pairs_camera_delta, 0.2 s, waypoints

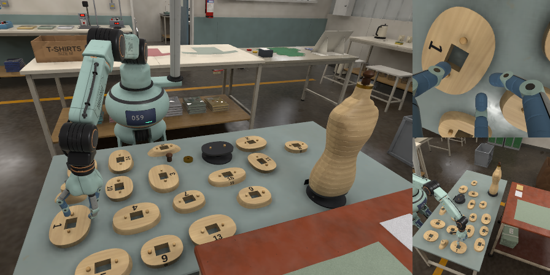R -358 220 752, -14 88 46, 95 -2 32, 48, tips 0 -54 147, 18 11 146, -18 11 146. Base. Camera 635, 3 -87 -49

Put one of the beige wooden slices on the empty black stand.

position x=+1 y=+8 z=+5 grip=+1 thumb thumb_x=+0 thumb_y=+0 thumb_z=+0 index index_x=+0 index_y=+0 index_z=+0 middle middle_x=+0 middle_y=+0 middle_z=+0
